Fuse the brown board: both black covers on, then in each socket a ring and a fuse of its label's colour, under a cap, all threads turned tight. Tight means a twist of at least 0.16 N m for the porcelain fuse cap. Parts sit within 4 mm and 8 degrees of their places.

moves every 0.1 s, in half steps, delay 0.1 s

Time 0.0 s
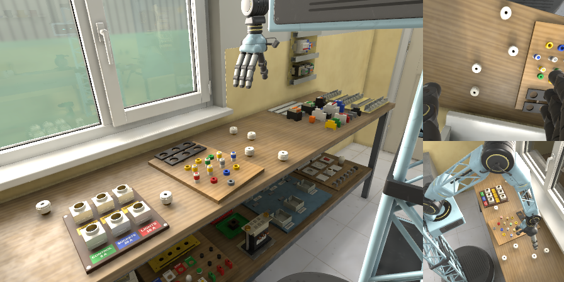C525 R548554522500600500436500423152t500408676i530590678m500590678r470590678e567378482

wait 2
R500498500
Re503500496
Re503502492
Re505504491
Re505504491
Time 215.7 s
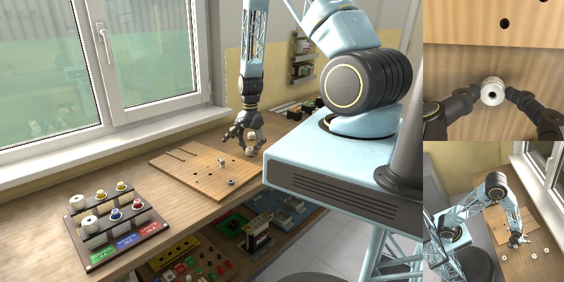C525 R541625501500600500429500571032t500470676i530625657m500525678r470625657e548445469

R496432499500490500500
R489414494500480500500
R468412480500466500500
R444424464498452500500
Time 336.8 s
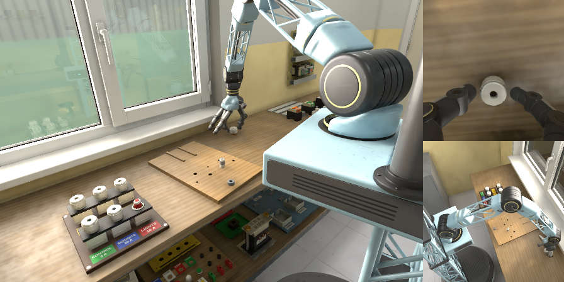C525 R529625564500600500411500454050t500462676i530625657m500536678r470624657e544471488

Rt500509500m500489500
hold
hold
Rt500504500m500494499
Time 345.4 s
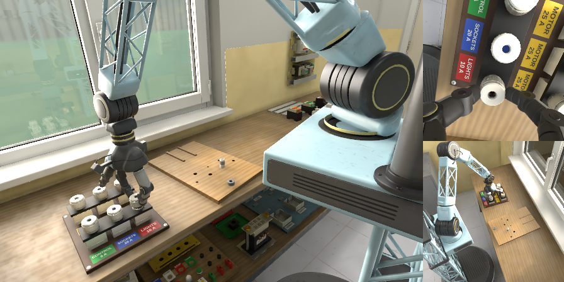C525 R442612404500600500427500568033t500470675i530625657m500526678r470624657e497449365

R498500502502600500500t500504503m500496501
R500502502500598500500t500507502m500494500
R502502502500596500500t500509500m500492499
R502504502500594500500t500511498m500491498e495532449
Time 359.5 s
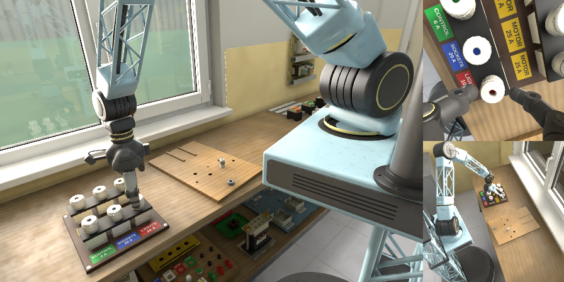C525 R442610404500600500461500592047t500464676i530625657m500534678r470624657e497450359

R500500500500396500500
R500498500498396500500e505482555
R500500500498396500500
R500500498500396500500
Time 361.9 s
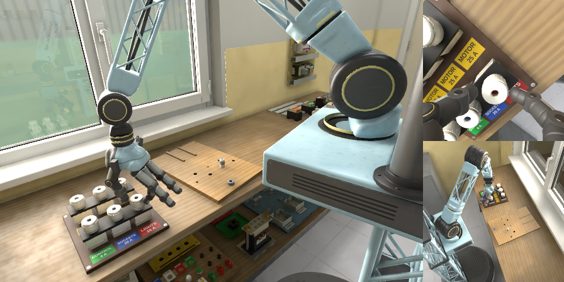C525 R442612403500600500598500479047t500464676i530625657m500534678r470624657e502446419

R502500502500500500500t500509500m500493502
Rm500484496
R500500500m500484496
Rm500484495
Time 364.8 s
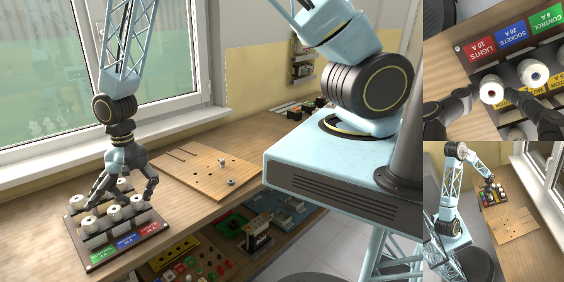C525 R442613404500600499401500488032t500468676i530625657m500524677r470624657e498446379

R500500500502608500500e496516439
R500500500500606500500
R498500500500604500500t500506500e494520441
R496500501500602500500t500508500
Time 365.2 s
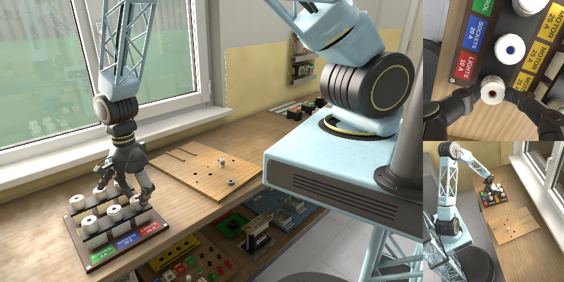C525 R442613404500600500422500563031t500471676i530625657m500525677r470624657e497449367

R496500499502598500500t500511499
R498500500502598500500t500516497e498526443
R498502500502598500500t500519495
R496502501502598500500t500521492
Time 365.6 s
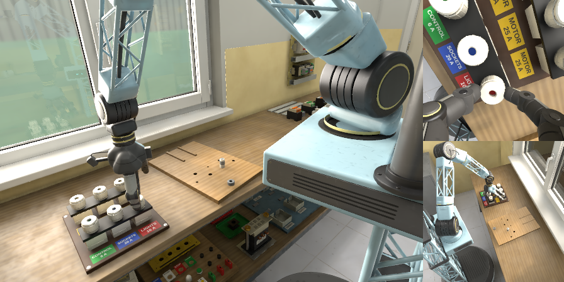C525 R443613404500600500486501599031t500470678i530625657m500525677r470624657e496454355

R497502504500596500500e497530449
R497502504500594500500
R497500504502592500500
R499500506502590500500t500500499e498530457
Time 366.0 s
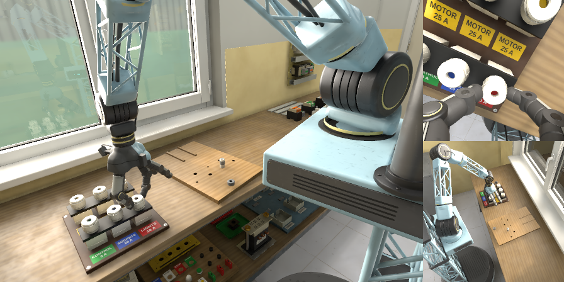C525 R442613403500600499555500584031t500474676i530625657m500528677r470624657e495460344

R501502506500578500500t500498499
R501500504500562500500t500498499
R500500502500536500500t500501498
R498502500t500505498
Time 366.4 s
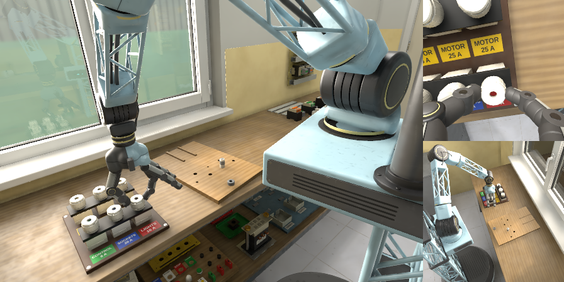C525 R443613404500600500592500540032t500470676i530625657m500526677r470624657e495465337

Rt500508498e499506494
R498500500
hold
Rt500500501m500500501
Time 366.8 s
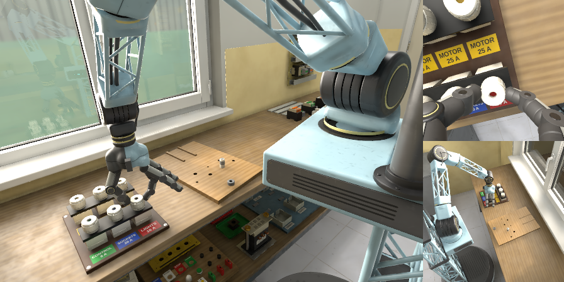C525 R442613404500600500594500534032t500471675i530625657m500526677r470624657e495466336

R500502500500500500500t500505498i500498502m500492498r500497503
R500502500500502500500t500511497i500494505m500483495r500493506
Rt500514495i500491508m500477492r500493506
R500502500500502500500t500513496i500491507r500492506
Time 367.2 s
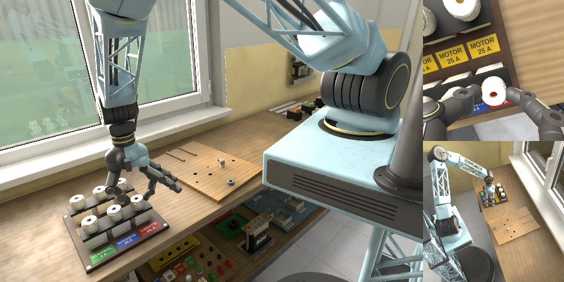C525 R442613403500600500594500533031t500472675i530621660m500527677r470620660e495467335

R500502500500516500500t500513496i500492506r500492506
R500502500500536500500i500492506r500492506
R500502500500550500500i500492505r500492505
R500502498500556502500i500492505r500492505e499520480
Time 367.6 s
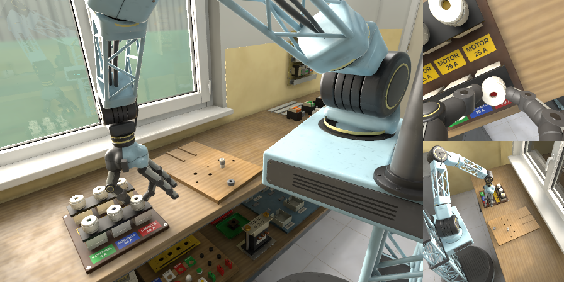C525 R442613403500600500599500515031t500472675i530611668m500526677r470611667e495468334

R500502498500552502500i500496503r500492505
R500502498500544500500i500495503r500492505
R498502500500536500500i500496502r500492504
R498502498500530500500i500501499
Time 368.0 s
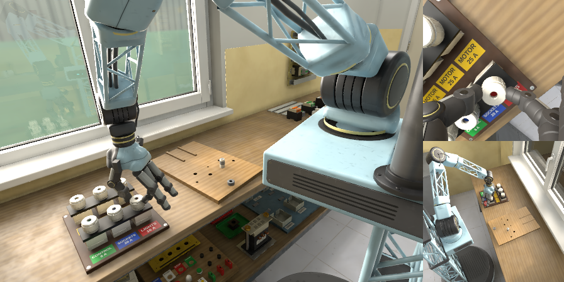C525 R442613404500600500598500479031t500472675i530604673m500526677r470602673e494471330

R498502498500524500500
R498502498500516502500r500496501
R498502498500510502500e499506496
hold
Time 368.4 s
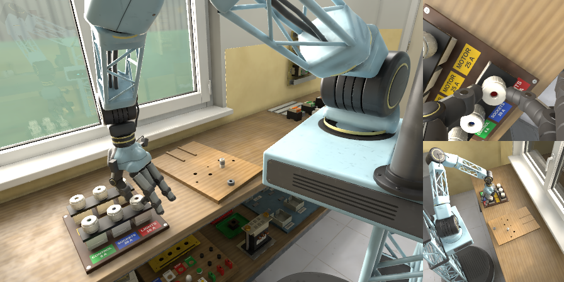C525 R443613403500600500594500465031t500472675i530602674m500527677r470596676e495473329

hold
hold
R500500500500500500500
hold
hold
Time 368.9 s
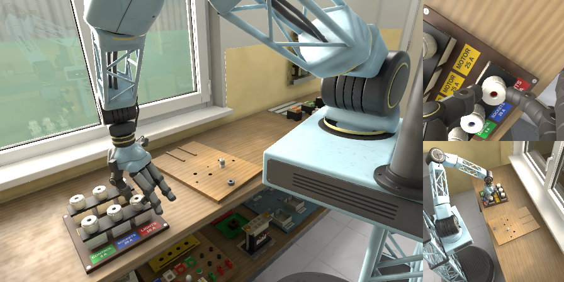C525 R443613403500600500594500465031t500472675i530603674m500526677r470594676e494473328

hold
R500500500500500500500
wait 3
Rt500510497i500505497m500482494
R498502498t500504499i500502499m500493498
Rt500499500i500499500m500500501
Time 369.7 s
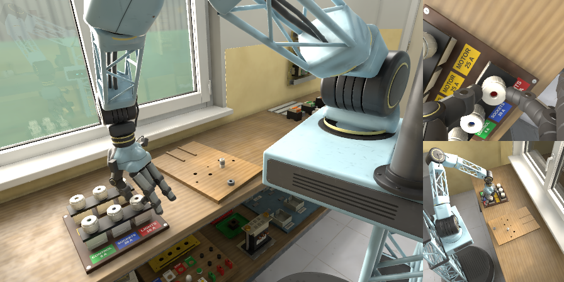C525 R443613403501600500594500465031t500472675i530604673m500527677r470594676e494473328

R500502498498500502500i500498501m500501500
R500502500t500499500
R500500502t500499500m500500499
R500484500500502500500t500496500i500504497m500501500r500506498
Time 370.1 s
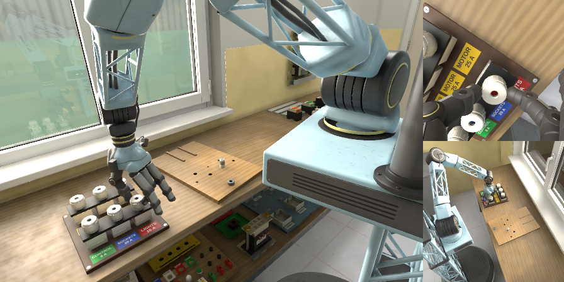C525 R442613403500600500594500465035t500471676i530603673m500530678r470594676e494473328

R502462500t500492500i500509494m500505500r500512494
R506430501500502500500t500489500i500515490m500510500r500517491e532464490
R514410500t500489500i500515489m500510500r500516490
R539408495i500512490r500515490
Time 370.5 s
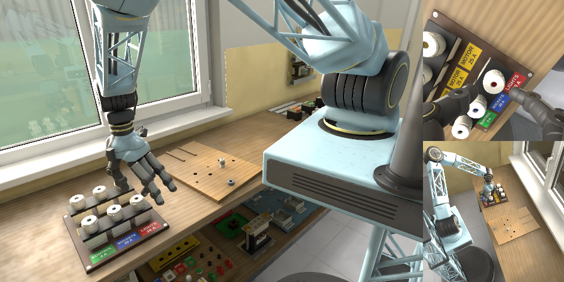C525 R443602403500600500593500464050t500463676i530613666m500536678r470607669e498468328

R566418493i500508493r500512491
R586444491r500509493e571440485
R594470490i500503497r500506495e565454484
R580490493r500504497
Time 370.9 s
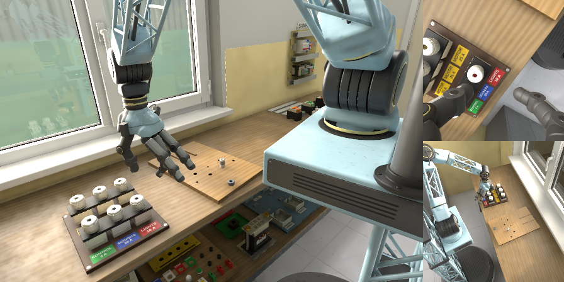C525 R457587402499600500593501464060t500458676i530623658m500541678r470621659e512454326

R557496496
R529500498i500501499
hold
hold
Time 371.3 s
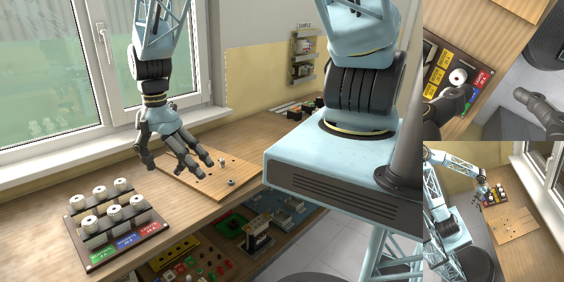C525 R467587401499600500593501464060t500458676i530624657m500541678r470625657e520448325

hold
hold
hold
hold
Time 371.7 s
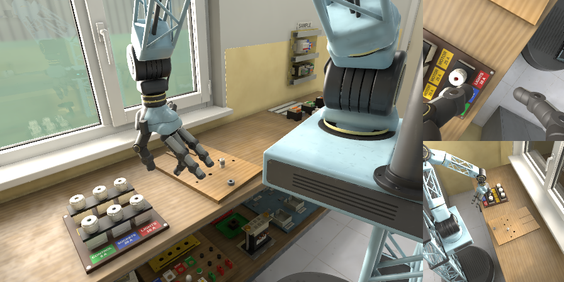C525 R467587401500600500593500464060t500458676i530624657m500541678r470625657e520448324

hold
hold
hold
hold
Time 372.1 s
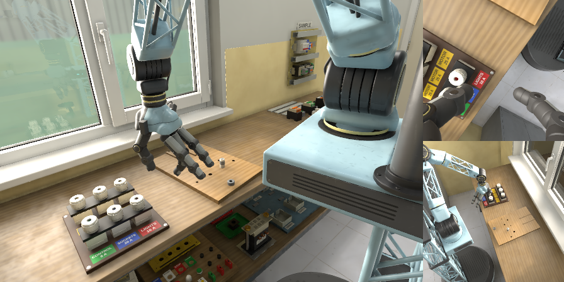C525 R467587401500600500593500464060t500458676i530624657m500541678r470625657e520449324

done
